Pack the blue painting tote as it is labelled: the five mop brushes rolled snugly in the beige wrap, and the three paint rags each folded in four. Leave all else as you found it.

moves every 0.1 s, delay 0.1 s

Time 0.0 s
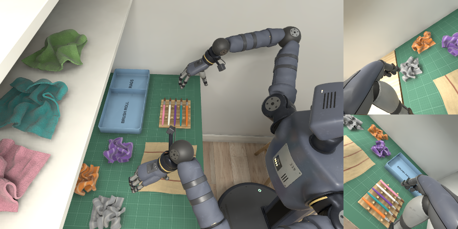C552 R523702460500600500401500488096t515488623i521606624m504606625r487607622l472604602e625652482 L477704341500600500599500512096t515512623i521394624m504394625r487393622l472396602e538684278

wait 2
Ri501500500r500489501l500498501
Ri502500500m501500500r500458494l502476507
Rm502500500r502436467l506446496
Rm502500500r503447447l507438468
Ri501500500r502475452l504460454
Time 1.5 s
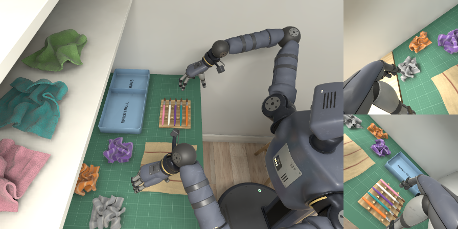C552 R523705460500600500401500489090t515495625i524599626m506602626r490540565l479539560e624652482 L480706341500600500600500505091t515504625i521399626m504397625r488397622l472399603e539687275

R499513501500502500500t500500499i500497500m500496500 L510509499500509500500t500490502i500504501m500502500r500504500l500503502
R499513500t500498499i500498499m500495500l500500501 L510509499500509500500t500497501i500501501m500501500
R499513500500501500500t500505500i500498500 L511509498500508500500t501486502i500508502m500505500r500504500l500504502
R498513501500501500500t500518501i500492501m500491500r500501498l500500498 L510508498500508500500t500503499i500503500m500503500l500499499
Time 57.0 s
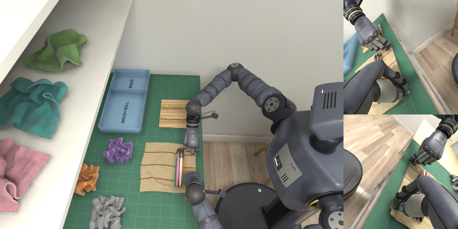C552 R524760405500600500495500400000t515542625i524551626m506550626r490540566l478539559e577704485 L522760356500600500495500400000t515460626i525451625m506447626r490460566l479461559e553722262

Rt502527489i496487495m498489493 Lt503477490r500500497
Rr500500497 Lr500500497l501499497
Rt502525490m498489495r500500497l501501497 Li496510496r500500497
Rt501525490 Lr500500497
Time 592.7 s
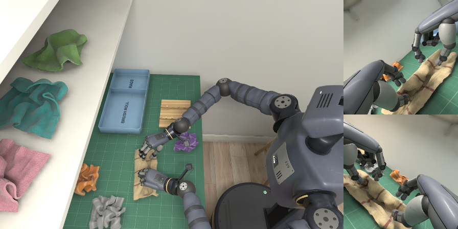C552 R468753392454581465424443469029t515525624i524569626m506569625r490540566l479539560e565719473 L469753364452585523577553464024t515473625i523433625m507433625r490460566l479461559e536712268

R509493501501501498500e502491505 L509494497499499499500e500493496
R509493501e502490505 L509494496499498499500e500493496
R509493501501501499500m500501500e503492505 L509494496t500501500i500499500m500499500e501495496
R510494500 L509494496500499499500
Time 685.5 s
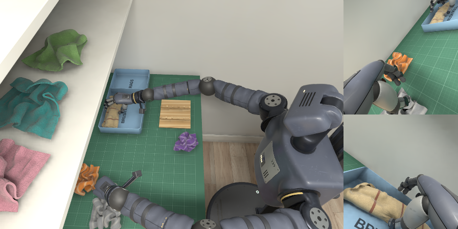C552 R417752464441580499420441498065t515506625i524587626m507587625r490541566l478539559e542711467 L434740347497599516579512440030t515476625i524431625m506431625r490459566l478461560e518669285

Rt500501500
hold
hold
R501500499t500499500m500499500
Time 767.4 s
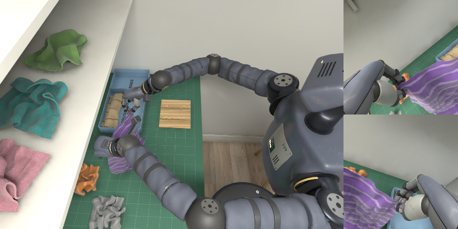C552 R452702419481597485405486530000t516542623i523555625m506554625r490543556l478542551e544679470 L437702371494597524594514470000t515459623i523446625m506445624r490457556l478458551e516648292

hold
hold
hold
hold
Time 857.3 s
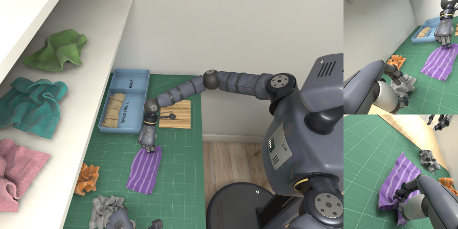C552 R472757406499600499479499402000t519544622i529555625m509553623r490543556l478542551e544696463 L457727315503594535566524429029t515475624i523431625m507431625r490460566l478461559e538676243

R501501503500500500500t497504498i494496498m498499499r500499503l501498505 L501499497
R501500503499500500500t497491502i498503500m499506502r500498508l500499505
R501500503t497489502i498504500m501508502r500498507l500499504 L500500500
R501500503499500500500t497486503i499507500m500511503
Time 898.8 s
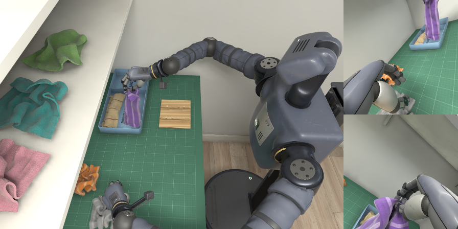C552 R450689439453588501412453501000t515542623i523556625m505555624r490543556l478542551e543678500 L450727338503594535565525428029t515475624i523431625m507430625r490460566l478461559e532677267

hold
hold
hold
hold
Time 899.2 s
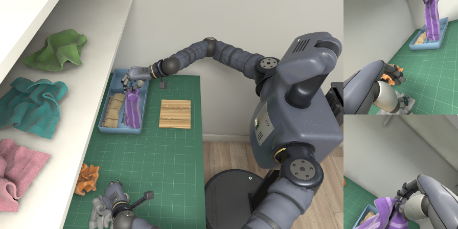C552 R450689439453588501412453501000t515542623i523556625m505555624r490543556l478542551e543678500 L450727338503594535565525428029t515475624i523431625m507430625r490460566l478461559e532677267

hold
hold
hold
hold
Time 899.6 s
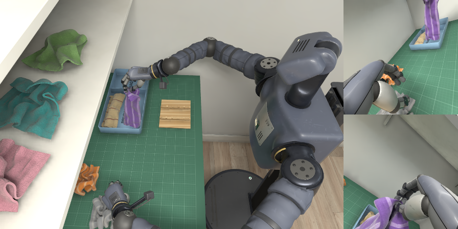C552 R450689439453588501412453501000t515542623i523556625m505555624r490543556l478542551e543678500 L450727338503594535565525428029t515475624i523431625m507430625r490460566l478461559e532677267

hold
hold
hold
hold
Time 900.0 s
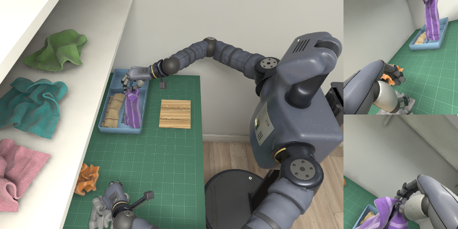C552 R450689439453588501412453501000t515542623i523556625m505555624r490543556l478542551e543678500 L450727338503594535565525428029t515475624i523431625m507430625r490460566l478461559e532677267

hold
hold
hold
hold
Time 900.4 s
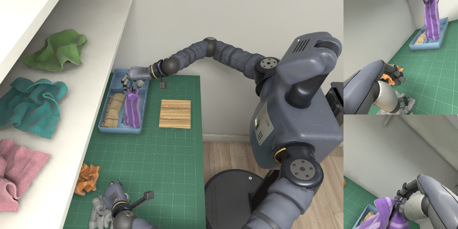C552 R450689439453588501412453501000t515542623i523556625m505555624r490543556l478542551e543678500 L450727338503594535565525428029t515475624i523431625m507430625r490460566l478461559e532677267

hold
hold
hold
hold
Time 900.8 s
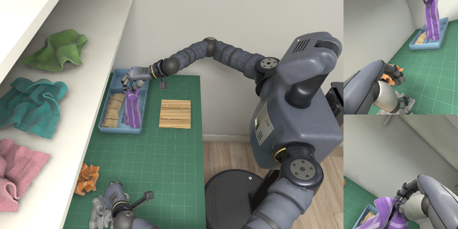C552 R450689439453588501412453501000t515542623i523556625m505555624r490543556l478542551e543678500 L450727338503594535565525428029t515475624i523431625m507430625r490460566l478461559e532677267

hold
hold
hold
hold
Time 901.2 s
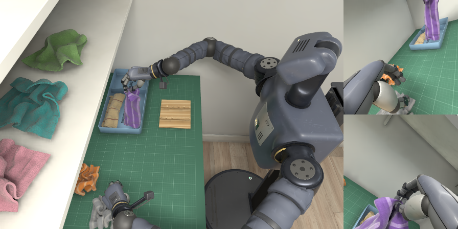C552 R450689439453588501412453501000t515542623i523556625m505555624r490543556l478542551e543678500 L450727338503594535565525428029t515475624i523431625m507430625r490460566l478461559e532677267

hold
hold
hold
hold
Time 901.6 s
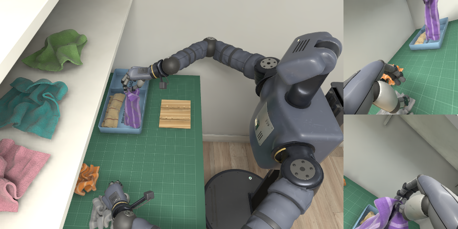C552 R450689439453588501412453501000t515542623i523556625m505555624r490543556l478542551e543678500 L450727338503594535565525428029t515475624i523431625m507430625r490460566l478461559e532677267

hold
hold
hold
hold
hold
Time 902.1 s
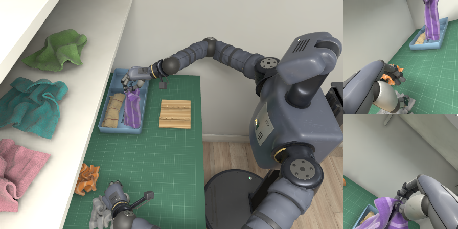C552 R450689439453588501412453501000t515542623i523556625m505555624r490543556l478542551e543678500 L450727338503594535565525428029t515475624i523431625m507430625r490460566l478461559e532677267

R500500502
R500500513500504500500
R500500525500507500500
R500499531500509500500
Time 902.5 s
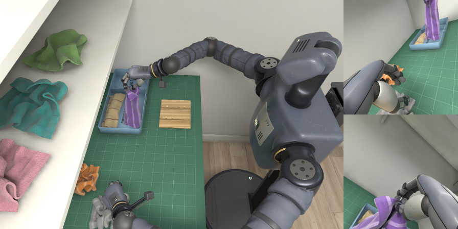C552 R450689442453588502412453504000t515542623i523556625m505555624r490543556l478542551e544678501 L450727338503594535565525428029t515475624i523431625m507430625r490460566l478461559e532677267

R499499532500509500500
R499499531500509500500
R500499531500509500500
R500500530500509500500
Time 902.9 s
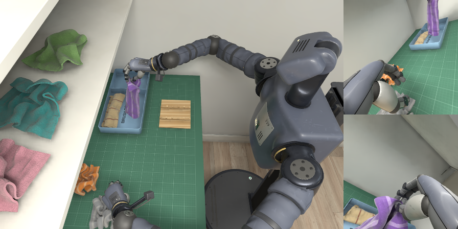C552 R450688457454588508413453516000t515542623i523556625m505555624r490543556l478542551e548677504 L450727338503594535565525428029t515475624i523431625m507430625r490460566l478461559e532677267

R499500531500509500500e508495506
R499500531500509500500
R499499531501509500500
R500500530501509500500
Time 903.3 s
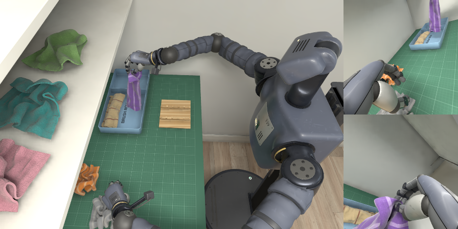C552 R449688470455588514416453528000t515542623i523556625m505555624r490543556l478542551e552676507 L450727338503594535565525428029t515475624i523431625m507430625r490460566l478461559e532677267

R500500530500509500500
R501500529500509500500
R501499527500508500500
R502500525500507500500
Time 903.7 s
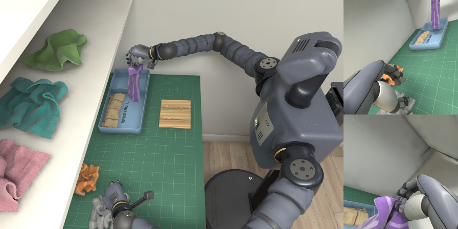C552 R450688483458588520420453538000t515542623i523556625m505555624r490543556l478542551e555676509 L450727338503594535565525428029t515475624i523431625m507430625r490460566l478461559e532677267

R502500524500507500500
R502500524500508500500
R502500524500508500500e504495503
R502500524500507500500
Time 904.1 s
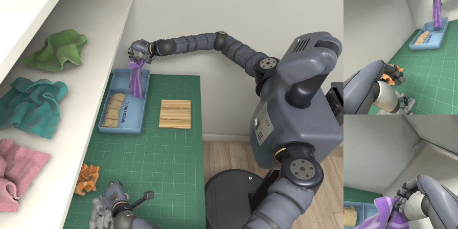C552 R451689494460588525425453547000t515542623i523556625m505555624r490543556l478542551e557676510 L450727338503594535565525428029t515475624i523431625m507430625r490460566l478461559e532677267

R503500524501507500500
R503501524500507500500
R502501523500507500500
R502500524500507500500
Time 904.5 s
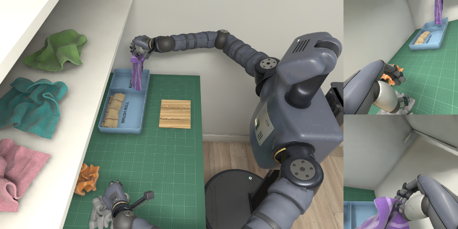C552 R452689505463588529431453555000t515542623i523556625m505555624r490543556l478542551e559674511 L450726338503594535565525428029t515475624i523431625m507430625r490460566l478461559e532677267

R502500524500507500500
R503500524500507500500
R503500524501507500500
R502500524501507500500
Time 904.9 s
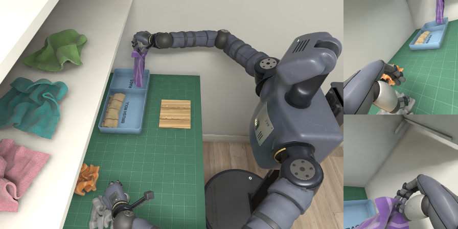C552 R453689515467588532437453562000t515542623i523556625m505555624r490543556l478542551e560674512 L450727338503594535565525428029t515475624i523431625m507430625r490460566l478461559e532677267

R502501523500507500500
R501501514
hold
hold
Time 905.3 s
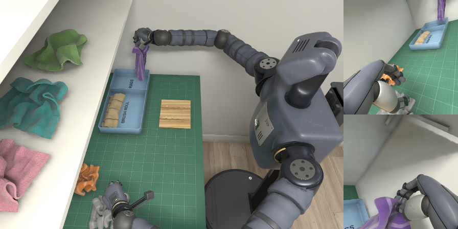C552 R454689523469588535441453566000t515542623i523556625m505555624r490543556l478542551e560674512 L450727338503594535565524428029t515475624i523431625m507430625r490460566l478461559e532677267

hold
hold
R500499500500501500500
hold
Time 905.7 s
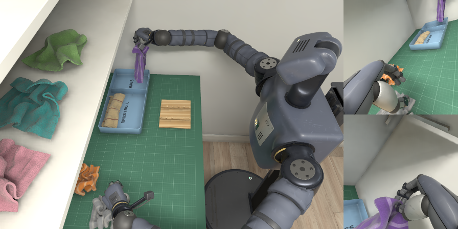C552 R454689523469588535441453566000t515542623i523556625m505555624r490543556l478542551e560674512 L450727338503594535565524428029t515475624i523431625m507430625r490460566l478461559e532677267

hold
hold
hold
hold
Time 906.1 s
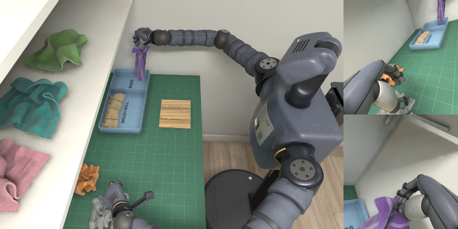C552 R454689523469588535442453567000t515542623i523556625m505555624r490543556l478542551e560674511 L450727338503594535565525428029t515475624i523431625m507430625r490460566l478461559e532677267

hold
hold
hold
hold
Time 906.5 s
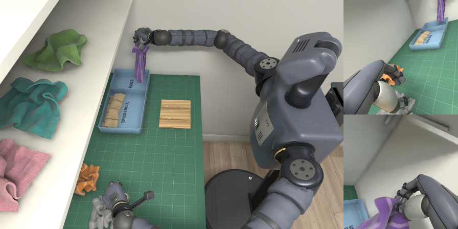C552 R454689523469588535442453567000t515542623i523556625m505555624r490543556l478542551e560674511 L450727338503594535565525428029t515475624i523431625m507430625r490460566l478461559e532677267

hold
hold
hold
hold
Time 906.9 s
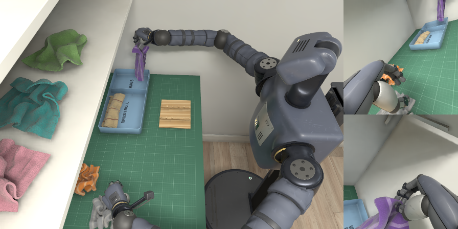C552 R454689523469588535442453567000t515542623i523556625m505555624r490543556l478542551e560674511 L450727338503594535565525428029t515475624i523431625m507430625r490460566l478461559e532677267

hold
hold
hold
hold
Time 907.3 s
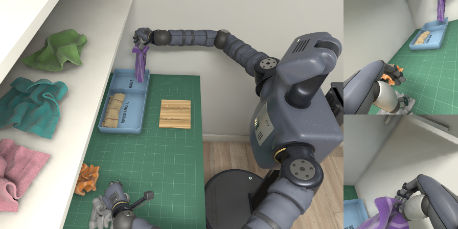C552 R454689523469588535442453567000t515542623i523556625m505555624r490543556l478542551e560674511 L450727338503594535565525428029t515475624i523431625m507430625r490460566l478461559e532677267

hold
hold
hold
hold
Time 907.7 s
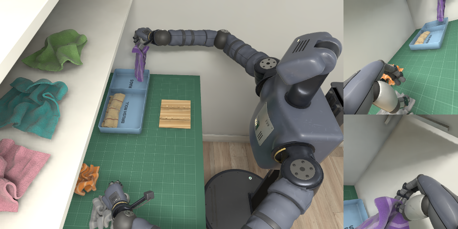C552 R454689523469588535442453567000t515542623i523556625m505555624r490543556l478542551e560674511 L450727338503594535565525428029t515475624i523431625m507430625r490460566l478461559e532677267

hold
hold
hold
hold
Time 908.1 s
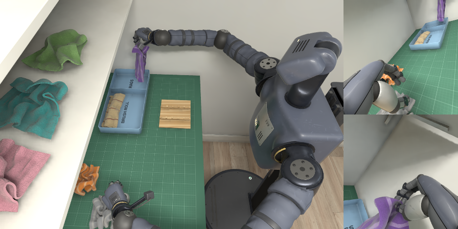C552 R454689523469588535442453567000t515542623i523556625m505555624r490543556l478542551e560674511 L450727338503594535565525428029t515475624i523431625m507430625r490460566l478461559e532677267

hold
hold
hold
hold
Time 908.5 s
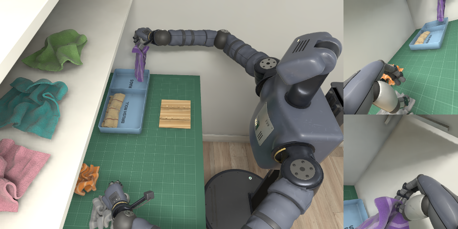C552 R454689523469588535442453567000t515542623i523556625m505555624r490543556l478542551e560674511 L450727338503594535565525428029t515475624i523431625m507430625r490460566l478461559e532677267

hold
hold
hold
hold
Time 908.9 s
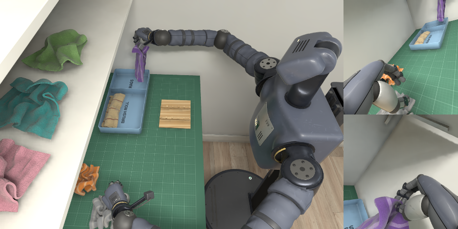C552 R454689523469588535442453567000t515542623i523556625m505555624r490543556l478542551e560674511 L450727338503594535565525428029t515475624i523431625m507430625r490460566l478461559e532677267

R502506500
R502511500
R502514500
R502513500
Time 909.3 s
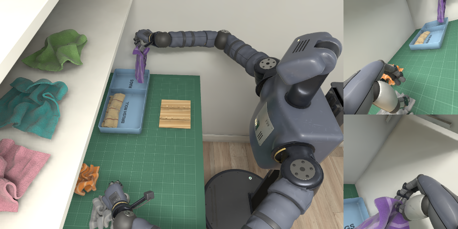C552 R454692523469588535442453567000t515542623i523556625m505555624r490543556l478542551e560675512 L450727338503594535565525428029t515475624i523431625m507430625r490460566l478461559e532677267

R503513500
R503513500e504499502
R502514500
R502513501
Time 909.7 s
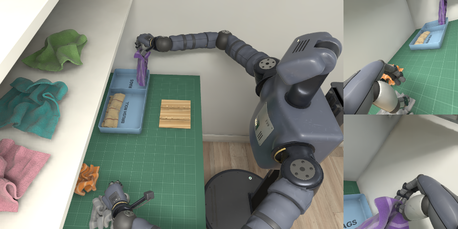C552 R455698523469588535442453567000t515542623i523556625m505555624r490543556l478542551e562676512 L450727338503594535565525428029t515475624i523431625m507430625r490460566l478461559e532677267

R501513501
R499512501
R496510500500499501500
R493508500
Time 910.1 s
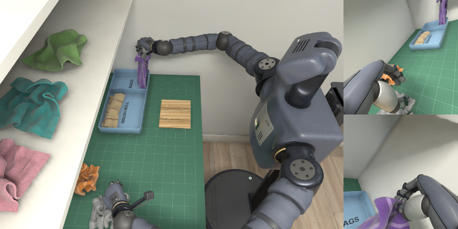C552 R455704524469588535442453567000t515542623i523556625m505555624r490543556l478542551e563677512 L450726338503594535565525428029t515475624i523431625m507430625r490460566l478461559e532677267

R491506500501499500500
R490505500501499500500
R490505500501499501500
R491506500
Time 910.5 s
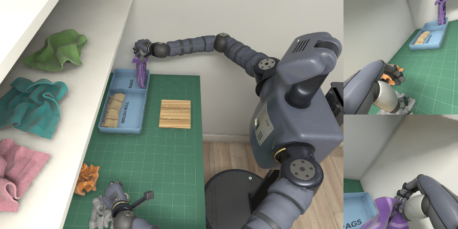C552 R451706524468588536441452565000t515542623i523556625m505555624r490543556l478542551e560679511 L450727338503594535565524428029t515475624i523431625m507430625r490460566l478461559e532677267

R491506500501499501500
R491505500
R491505500
R490506500500499501500
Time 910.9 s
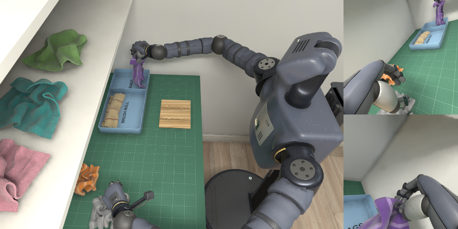C552 R447709524467587536441451564000t515542623i523556625m505555624r490543556l478542551e557681509 L450726338503594535565525428029t515475624i523431625m507430625r490460566l478461559e532677267

R491506501501499501500
R491506500501498501500
R491506500501498501500
R492506501501498501500
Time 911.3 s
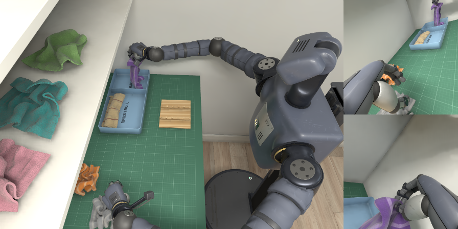C552 R443712524465586536440449562000t515542623i523556625m505555624r490543556l478542551e555682507 L450727338503594535565525428029t515475624i523431625m507430625r490460566l478461559e532677267

R491506500501497501500
R491506500501497501500
R492506500501498501500
R492507501501498501500
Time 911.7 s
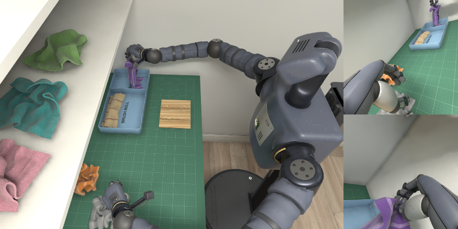C552 R439714524463585536439448559000t515542623i523556625m505555624r490543556l478542551e553684506 L450727338503594535565525428029t515475624i523431625m507430625r490460566l478461559e532677267

R491507500501497501500
R491506501501497501500
R491506501500498501500
R491506500500498501500
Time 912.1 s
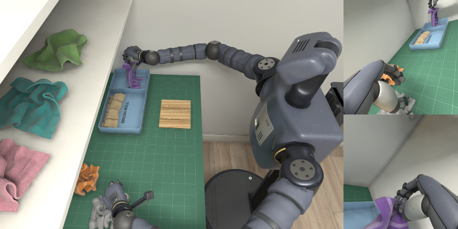C552 R435717525460584536437446556000t515542623i523556625m505555624r490543556l478542551e550685504 L450727338503594535565524428029t515475624i523431625m507430625r490460566l478461559e532677267

R492506500501498501500
R492506501501497501500
R491506500501497502500
R492506500501498502500
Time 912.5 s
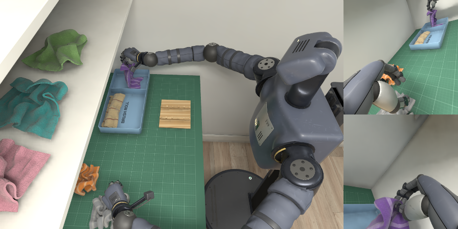C552 R431720525458584535436445553000t515542623i523556625m505555624r490543556l478542551e548687502 L450727338503594535565525428029t515475624i523431625m507430625r490460566l478461559e532677267

R495504500
hold
hold
R501499500
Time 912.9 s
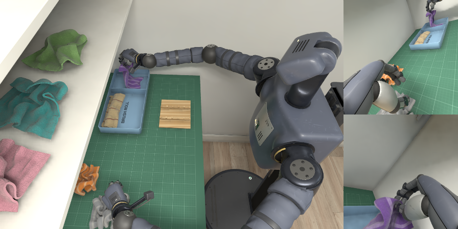C552 R429722525456583535436444552000t515542623i523556625m505555624r490543556l478542551e546688500 L450727338503594535565524428029t515475624i523431625m507430625r490460566l478461559e532677267

hold
hold
hold
hold
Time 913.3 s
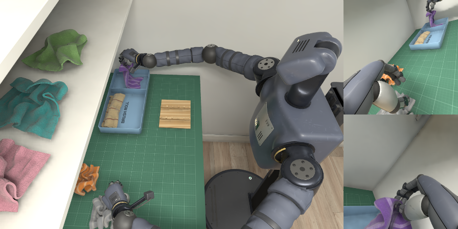C552 R429722525456583535436444552000t515542623i523556625m505555624r490543556l478542551e547688500 L450727338503594535565524428029t515475624i523431625m507430625r490460566l478461559e532677267

hold
hold
R497503500500498500500e498498499
R494507500501496500500e495500497
R492508500501496501500e496501496
